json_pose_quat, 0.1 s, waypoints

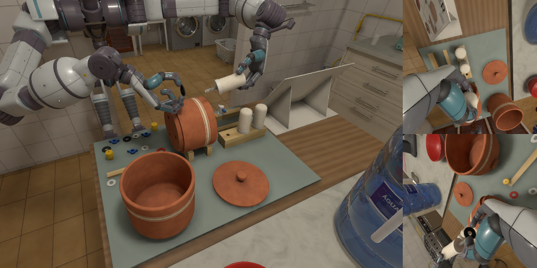R 753 188 289, 14 99 1, 41 -5 -91, 15, tips 24 32 134, 26 81 136, 9 55 80. L 777 402 304, 34 -89 -29, 6 -29 95, 42, tips 21 -27 153, 30 -89 154, 6 -90 155. Base. Camera 1372 -52 656, -68 35 -64, 44 90 2
{"right": {"position": [0.753, 0.188, 0.289], "rotation": [0.684, -0.695, -0.097, -0.197], "gripper": 0.015, "thumb": [0.024, 0.032, 0.134], "index": [0.026, 0.081, 0.136], "middle": [0.009, 0.055, 0.080]}, "left": {"position": [0.777, 0.402, 0.304], "rotation": [0.581, 0.795, 0.125, 0.122], "gripper": 0.042, "thumb": [0.021, -0.027, 0.153], "index": [0.030, -0.089, 0.154], "middle": [0.006, -0.090, 0.155]}, "base": [0.000, 0.000, 0.000]}

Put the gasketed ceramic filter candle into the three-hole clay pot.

{"right": {"position": [0.754, 0.210, 0.288], "rotation": [0.700, -0.680, -0.080, -0.201], "gripper": 0.000, "thumb": [0.024, 0.035, 0.132], "index": [0.026, 0.077, 0.134]}, "left": {"position": [0.774, 0.390, 0.299], "rotation": [0.608, 0.760, 0.201, 0.108], "gripper": 0.027, "thumb": [0.023, -0.055, 0.146], "index": [0.029, -0.071, 0.150], "middle": [0.006, -0.079, 0.151]}, "base": [-0.001, 0.001, 0.000]}
